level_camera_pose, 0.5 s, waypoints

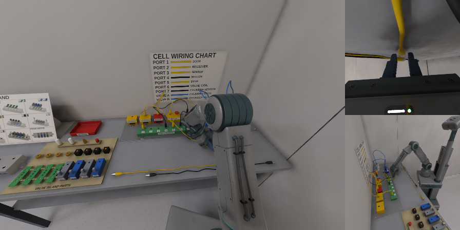R 249 555 412, 70 59 -41, 50 -1 86, 23. Base. Head 14 37. Camera 579, 0 61 79, 100 0 0
R562639353570559459550499586023 B500500500 E500500

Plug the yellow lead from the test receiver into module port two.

R562641353
